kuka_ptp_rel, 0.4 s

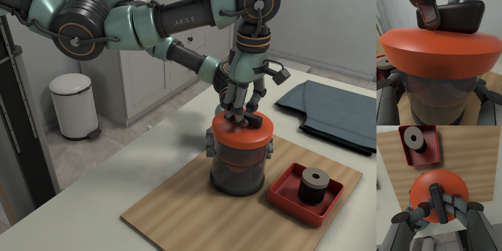R joints 55 -16 51 -10 -107 128, 646 -87 981, -1 -1 -100, -46 -89 1, 12, tips 0 -15 145, 12 12 146, -12 16 146. L joints 34 -10 40 73 -59 -10, 643 -81 886, 33 -91 -26, -94 -34 0, 111, tips 0 64 146, 12 -64 147, -12 -63 147. Torso joints 756. Base. Camera 724 -689 1372, -26 78 -57, 95 31 0

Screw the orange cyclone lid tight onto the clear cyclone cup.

R: PTP_REL {A1 -0.55, A2 -0.14, A3 1.20, A4 -0.13, A5 -0.26, A6 -9.09}
R: GRIP(0.0)
R: SET_thumb({thumb_x 0.0, thumb_y -20.8, thumb_z 13.8})
R: SET_index({index_x 0.0, index_y 14.9, index_z 8.1})
R: SET_middle({middle_x 0.0, middle_y 19.7, middle_z 10.8})
L: PTP_REL {A1 -0.06, A2 0.00, A3 0.11, A4 -0.05, A5 -0.02, A6 0.05}
L: GRIP(96.6)
L: SET_thumb({thumb_x 0.0, thumb_y 25.3, thumb_z 0.8})
L: SET_index({index_x 0.0, index_y -22.0, index_z -0.2})
L: SET_middle({middle_x 0.0, middle_y -23.6, middle_z 0.2})
